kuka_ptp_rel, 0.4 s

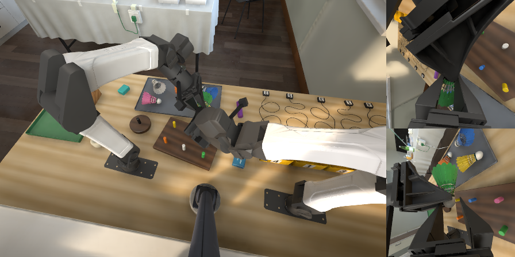R joints 78 -5 126 9 116 -95, 250 68 160, 56 59 -58, -6 -67 -74, 40. L joints 24 -7 113 54 55 43, 261 74 162, 2 -64 -77, -21 75 -63, 25. Camera -94 16 630, 50 12 -86, 24 -97 0

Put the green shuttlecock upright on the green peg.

R: PTP_REL {A1 -0.49, A2 0.04, A3 0.00, A4 -0.13, A5 -0.69, A6 -0.52}
R: GRIP(34.2)
L: GRIP(22.4)
